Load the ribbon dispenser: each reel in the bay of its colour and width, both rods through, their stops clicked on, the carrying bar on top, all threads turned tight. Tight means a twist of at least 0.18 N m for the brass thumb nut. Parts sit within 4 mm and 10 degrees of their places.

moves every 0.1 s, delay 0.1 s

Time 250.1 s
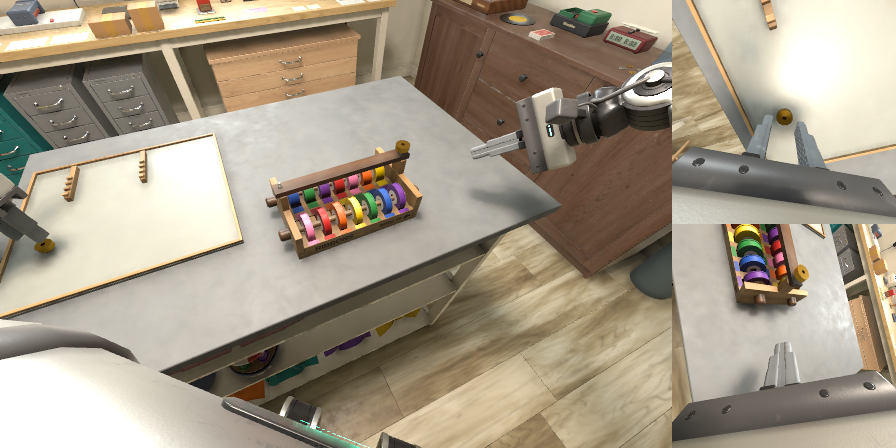C552 R561581353437568538470433568000e612533262 L371598318500600500599500489032e373529247 E518552

hold
L501509500
L501517500
L500518500
L500515499
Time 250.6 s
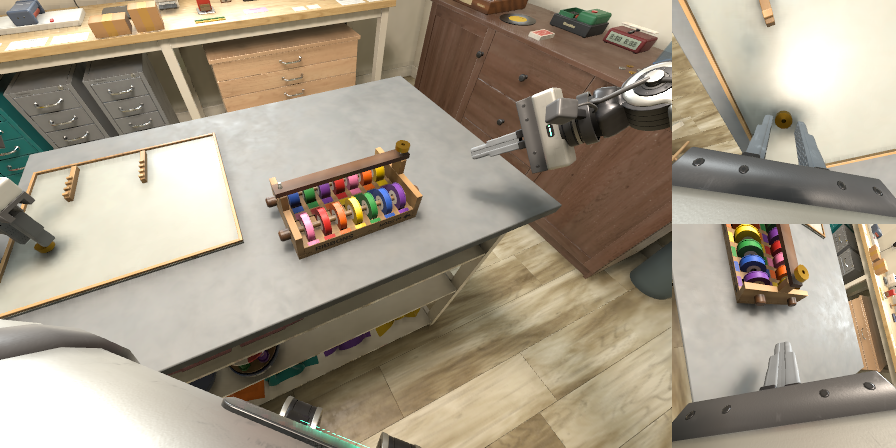C552 R561581353437568538470433568000e612533262 L371602318500600500599500489032e373529248 E518552

L500508500
hold
L500500500
L500500500500500500485
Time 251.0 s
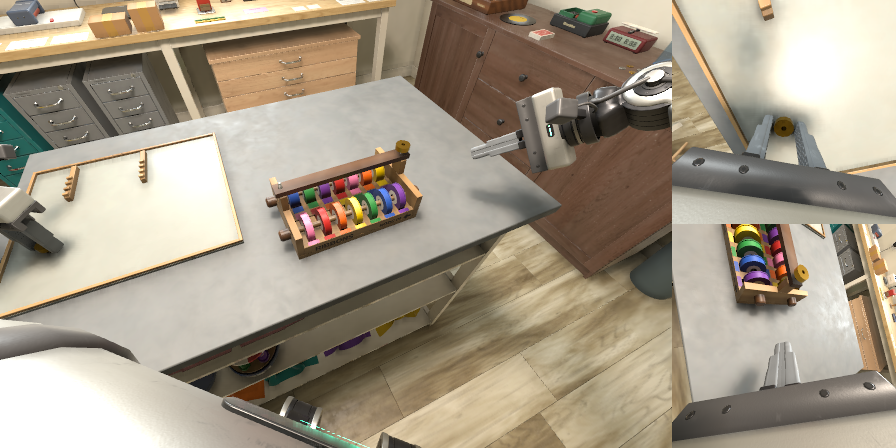C552 R561581353437568538470433568000e612533262 L371606318500600500599500489032e373529249 E518552

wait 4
L500500500500500500490
hold
hold
R499500500503492498500 L504487500500499500500
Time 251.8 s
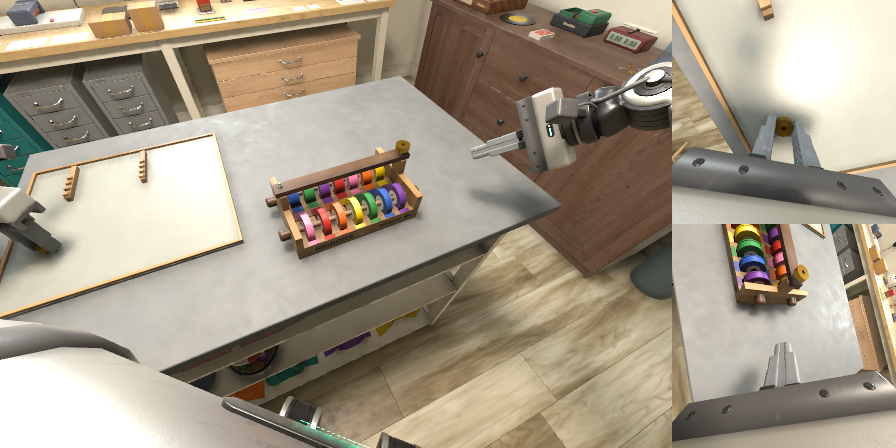C552 R561581353437568538470433568000e612533262 L371606318500600500599500489023e373529249 E518552

R497499499506483494532 L510475501500498500500
R493498498508475491500 L527473503500497500500e500501497
R490497498509469489500 L544475506500497500500e500503504
R486495499510467489500 L552478507500498500500
